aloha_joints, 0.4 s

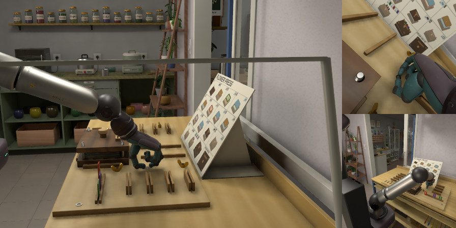R joints 55 53 54 83 -35 29 -14, 652 -153 17, 2 0 -100, 97 23 2, 3, tips 18 33 106, 19 59 108, 7 43 65, -10 41 58, -21 41 53. Torso joints 633. Base. Camera 615 -1172 427, 10 97 -23, 99 -11 -1
[0.961, 0.918, 0.942, 1.456, -0.607, 0.508, -0.250, 0.03, 0.018, 0.033, 0.106, 0.019, 0.059, 0.108, 0.007, 0.043, 0.065, -0.010, 0.041, 0.058, -0.021, 0.041, 0.053, 0.633, 0.000, 0.000, 0.000]

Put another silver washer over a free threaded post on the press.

[1.114, 0.972, 1.267, 1.429, -0.513, 0.835, -0.686, 0.00, 0.018, 0.036, 0.105, 0.019, 0.055, 0.106, 0.007, 0.044, 0.064, -0.011, 0.042, 0.058, -0.021, 0.041, 0.052, 0.633, 0.000, 0.000, 0.000]
